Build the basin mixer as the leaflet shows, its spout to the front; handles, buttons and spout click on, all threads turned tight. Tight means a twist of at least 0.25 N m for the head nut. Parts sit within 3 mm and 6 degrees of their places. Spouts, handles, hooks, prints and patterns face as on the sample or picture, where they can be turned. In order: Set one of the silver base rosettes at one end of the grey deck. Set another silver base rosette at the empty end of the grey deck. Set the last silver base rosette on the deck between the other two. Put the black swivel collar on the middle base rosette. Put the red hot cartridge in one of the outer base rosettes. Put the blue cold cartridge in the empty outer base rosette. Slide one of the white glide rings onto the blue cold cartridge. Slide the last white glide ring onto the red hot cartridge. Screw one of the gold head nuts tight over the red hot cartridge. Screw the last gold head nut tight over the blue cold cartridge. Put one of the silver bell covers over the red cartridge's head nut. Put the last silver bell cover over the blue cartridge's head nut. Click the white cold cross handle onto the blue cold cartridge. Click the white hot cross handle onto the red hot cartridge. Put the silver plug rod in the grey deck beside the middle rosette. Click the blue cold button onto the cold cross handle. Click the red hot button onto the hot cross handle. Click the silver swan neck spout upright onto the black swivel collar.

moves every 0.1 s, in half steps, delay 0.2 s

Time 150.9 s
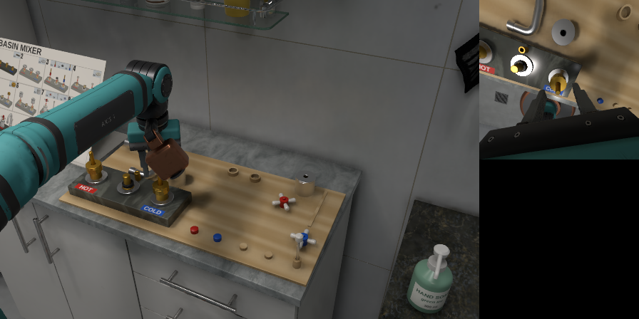C535 R454660469500600500599500515051

R624496520500492498500
R628508520500492498500
R629514518500492498500
R629520518500492498500
R627524518500492498500
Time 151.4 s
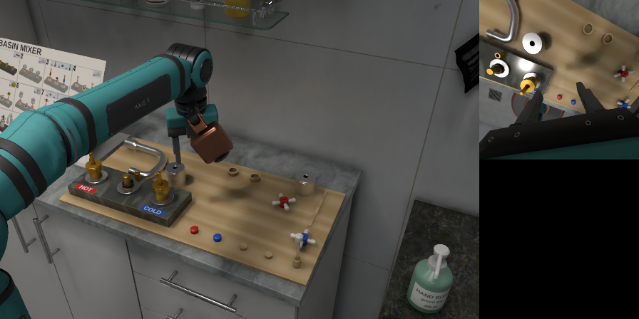C535 R476655473500600500598500520066

R626528520500492498500
R626530520500492498500
R626530520500492498500
R625532518500492498500
R623534517500492498500
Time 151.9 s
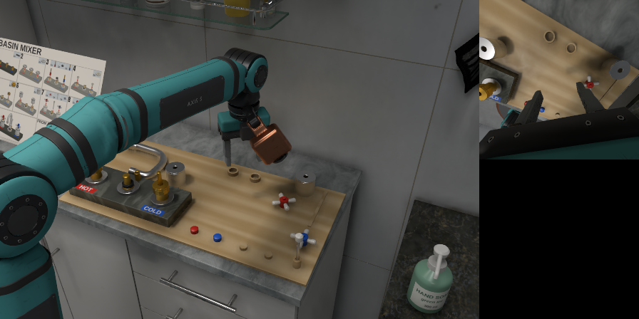C535 R505661478500600500596501527066

R621534519500492498500
R612532520500492498500
R591526514500494500500
R565518509500496500500
R536508504
